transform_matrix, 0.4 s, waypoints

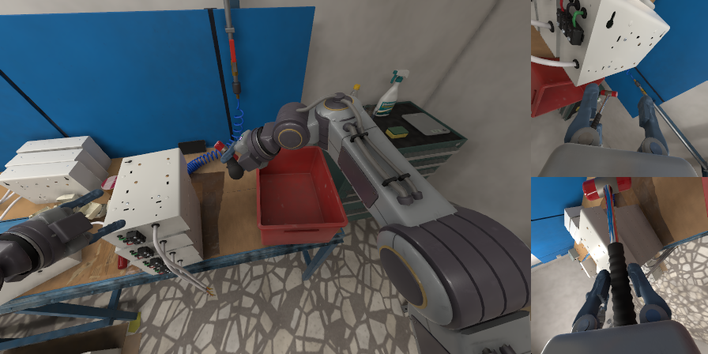R 541 -63 418, 44 57 -69, -37 -58 -72, 24. L 507 203 410, 75 -38 -55, 64 23 73, 56. Base. Head -21 49. Camera 232 -28 717, 61 -23 -76, -36 -93 0
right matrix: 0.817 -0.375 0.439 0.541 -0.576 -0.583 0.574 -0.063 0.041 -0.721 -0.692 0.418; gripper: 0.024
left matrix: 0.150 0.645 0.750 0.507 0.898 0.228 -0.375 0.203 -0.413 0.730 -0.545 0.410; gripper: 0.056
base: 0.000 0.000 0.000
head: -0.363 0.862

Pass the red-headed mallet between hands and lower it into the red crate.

right matrix: 0.893 -0.160 0.421 0.561 -0.330 -0.869 0.369 -0.200 0.307 -0.468 -0.829 0.317; gripper: 0.000
left matrix: 0.149 0.645 0.750 0.508 0.899 0.228 -0.375 0.202 -0.413 0.730 -0.545 0.410
